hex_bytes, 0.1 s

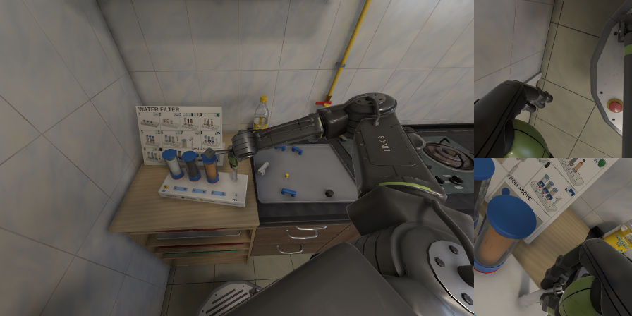R -12 484 434, 1 100 -1, -20 1 98, 6, tips 16 37 123, 23 54 124, 6 62 125, -10 41 63, -21 40 57. L -236 957 -185, 54 61 -59, 69 -71 -10, 96, tips 15 12 123, 21 -106 124, 4 -106 125, -13 -107 122, -28 -104 102. Base. Head -25 45. Camera 1450, 0 71 71, 100 0 0

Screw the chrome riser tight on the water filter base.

8008008007FF7FDA2CFFF8008008008008008008008008008018007E48008008007FE7FC800800800800000800800800800800800800800800800800800800800800800800800800800
